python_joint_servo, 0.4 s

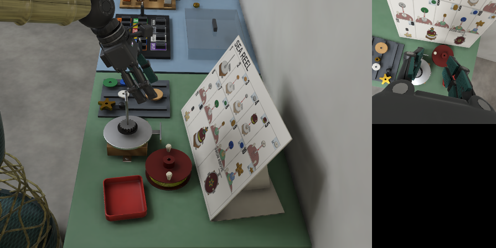R joints 157 18 50 111 -54 -51 53, 656 51 237, 45 12 -89, 27 -96 1, 55. Torso joints 417. Camera 926 -758 881, -15 73 -67, 97 25 6
arm.servo_j([2.746, 0.308, 0.864, 1.937, -0.945, -0.886, 0.926])
arm.gripper.move(0.055)
torso.move(0.417)

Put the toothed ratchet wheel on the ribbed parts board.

arm.servo_j([2.754, 0.326, 0.967, 2.109, -1.241, -0.829, 1.290])
torso.move(0.416)
